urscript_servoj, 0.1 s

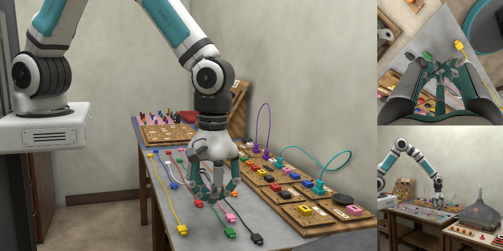R joints 40 28 113 -1 39 -126, 432 -318 85, 0 -1 -100, 7 100 -1, 6, tips 0 -11 144, 14 0 141, 5 10 141, -6 9 141, -14 -2 141. Torso joints 622. Base. Camera 237 -888 373, 24 95 -22, 97 -24 0
servoj([0.7034, 0.4847, 1.9651, -0.0135, 0.6842, -2.1969])
rq_move(245)
set_thumb([0.000, -0.011, 0.144])
set_index([0.014, 0.000, 0.141])
set_middle([0.005, 0.010, 0.141])
set_ring([-0.006, 0.009, 0.141])
set_little([-0.014, -0.002, 0.141])
set_torso([0.622])
set_base([0.000, 0.000, 0.0000])

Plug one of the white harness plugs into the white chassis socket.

servoj([0.5905, 0.4851, 1.9195, -0.0057, 0.7438, -1.9071])
rq_move(208)
set_thumb([0.000, 0.019, 0.118])
set_index([-0.021, 0.007, 0.108])
set_middle([-0.014, -0.019, 0.108])
set_ring([0.014, -0.020, 0.107])
set_little([0.022, 0.005, 0.109])
set_base([0.000, 0.000, -0.0001])
